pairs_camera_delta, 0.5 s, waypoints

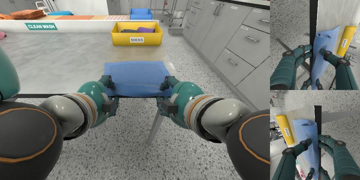R 87 12 292, -10 -16 98, 0 99 16, 14, tips 0 -17 146, 12 13 147, -12 15 147. L -71 14 294, 10 -13 99, 0 -99 -13, 20, tips 0 21 146, 12 -16 146, -12 -15 147. Base. Head 0 48. Camera 1037, 0 -67 -74

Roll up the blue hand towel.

R: position x=+0 y=-5 z=-3 grip=-14 thumb thumb_x=+0 thumb_y=+9 thumb_z=+0 index index_x=+0 index_y=-10 index_z=+0 middle middle_x=+0 middle_y=-10 middle_z=+0 | L: position x=+0 y=-5 z=-3 grip=-20 thumb thumb_x=+0 thumb_y=-10 thumb_z=+0 index index_x=+0 index_y=+9 index_z=+0 middle middle_x=+0 middle_y=+9 middle_z=+0 | base forward=+0 left=+0 turn_left=+0.0 | head pan=-0.1 tilt=+0.0
